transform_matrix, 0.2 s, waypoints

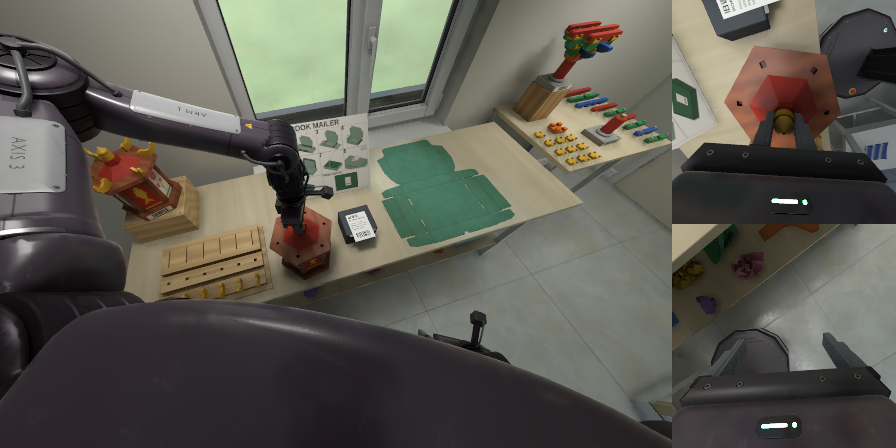R 230 -260 88, 34 0 -94, 0 -100 0, 110. L 427 193 210, 0 0 -100, -98 -18 0, 27. Base. Camera 119 15 772, 51 11 -85, 22 -98 0
right matrix: 0.940 -0.004 0.340 0.230 -0.006 -1.000 0.002 -0.260 0.340 -0.004 -0.940 0.088; gripper: 0.110
left matrix: 0.183 -0.983 0.001 0.427 -0.983 -0.183 0.001 0.193 -0.001 -0.001 -1.000 0.210; gripper: 0.027
base: 0.000 0.000 0.000

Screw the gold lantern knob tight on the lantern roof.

right matrix: 0.943 -0.002 0.333 0.230 -0.002 -1.000 0.000 -0.260 0.333 -0.001 -0.943 0.087
left matrix: -0.275 -0.961 0.000 0.427 -0.961 0.275 0.000 0.194 0.000 0.000 -1.000 0.208; gripper: 0.000
